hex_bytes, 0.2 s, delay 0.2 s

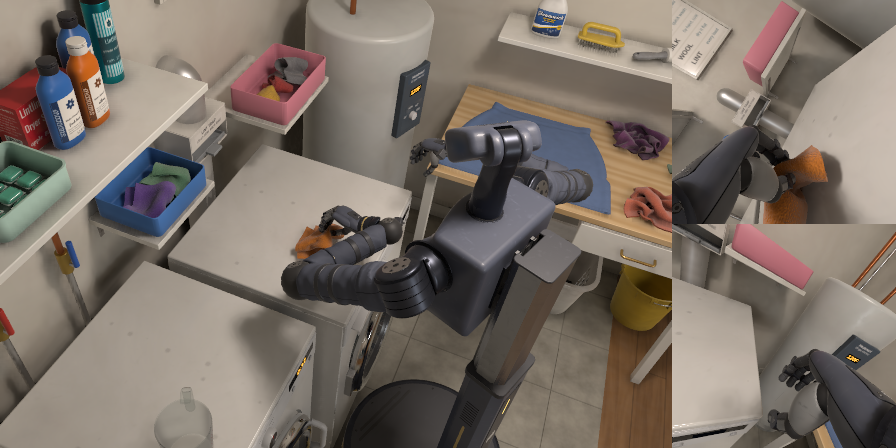R 340 1238 1499, -24 97 8, -58 -21 79, 42, tips 15 19 124, 21 75 125, 4 75 125, -13 76 122, -27 78 109. L 56 1303 1268, -58 80 11, 52 47 -71, 7, tips 15 -36 124, 21 -58 126, 4 -58 125, -13 -53 122, -28 -54 109. Base. Camera 2224, 4 71 70, 100 -6 0

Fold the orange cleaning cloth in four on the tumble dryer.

8008008008008008008FA8008008008008008008008008008008008008008008007FA8518567138D275AFFF800800800800800800800800800800800800800800800800800800
